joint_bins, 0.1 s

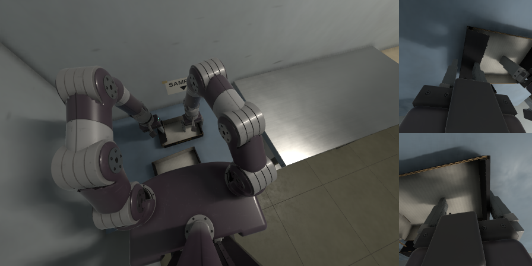R joints -17 42 27 91 3 19 9, 433 -73 13, 0 2 -100, 9 -100 -2, 93. L joints -5 27 32 100 26 21 -14, 415 121 71, 1 -16 -99, 8 -98 16, 38. Torso joints 735. Base. Camera 2 -14 771, 45 -11 -89, -23 -97 0

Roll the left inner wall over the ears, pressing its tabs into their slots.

128 128 128 128 128 128 128 254 131 127 133 124 140 130 114 113 128 128 128 128
